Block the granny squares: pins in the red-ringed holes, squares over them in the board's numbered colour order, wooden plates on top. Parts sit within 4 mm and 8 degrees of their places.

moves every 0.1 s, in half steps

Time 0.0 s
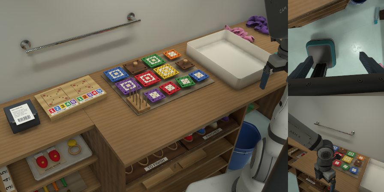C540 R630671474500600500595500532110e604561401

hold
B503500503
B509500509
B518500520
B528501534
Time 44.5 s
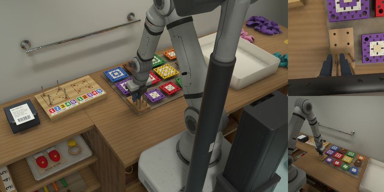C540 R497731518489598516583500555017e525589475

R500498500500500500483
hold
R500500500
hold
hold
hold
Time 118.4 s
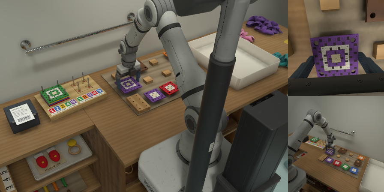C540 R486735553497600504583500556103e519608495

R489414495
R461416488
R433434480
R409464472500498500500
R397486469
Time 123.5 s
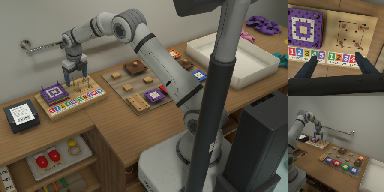C540 R426718534496600503564500577090e493615480

R613500527501474498500
R611500526500474500500
R613500527500476500500
R613500527501476498500
R612500524501474498500
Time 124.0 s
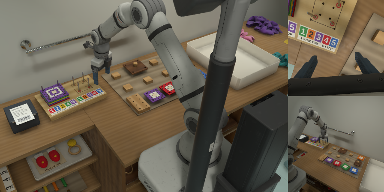C540 R455718541495600502545500589090e509603483

R612500524498474499500
R613500527498474499500
R613500527501474498500
R613500527501474498500
R613500527500476500500
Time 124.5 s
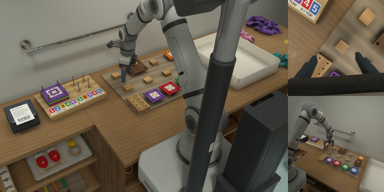C540 R487718548495600501521500598090e524598487

R613502527500476500500
R613500527501474498500
R614500525501474498500
R613500527500474500500
R613500527498474499500
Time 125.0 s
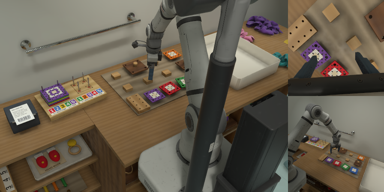C540 R514719554494600500500500600090e539595490

R611500526499474497500
R611500526501474498500
R614502525501474498500
R614504525500474500500
R608512526500474500500
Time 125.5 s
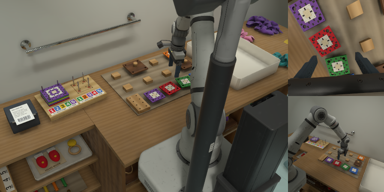C540 R546719561495600498474501597090e553597494

R591536523501480498500
R568560516501486498500
R537564509500492500500
R514550504
R502528501501500498500
